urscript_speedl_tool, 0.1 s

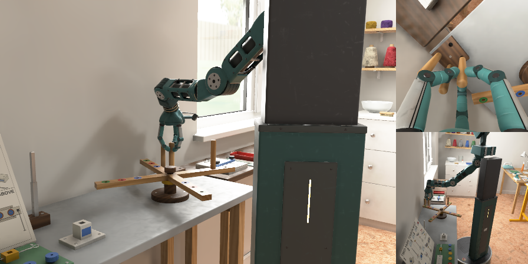R -98 302 1500, 0 100 0, -28 0 -96, 11, tips 0 -14 151, 12 7 150, -12 7 150. Base. Camera 412, 0 16 99, 100 -1 0

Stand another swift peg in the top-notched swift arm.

speedl(in_tool([-0.010, 0.048, -0.182, 0.01, -0.01, -0.08]), a=5)
rq_move(240)
set_thumb([0.000, 0.000, 0.000])
set_index([-0.004, 0.002, 0.011])
set_middle([0.000, 0.000, 0.000])
set_base([0.000, 0.000, 0.00])
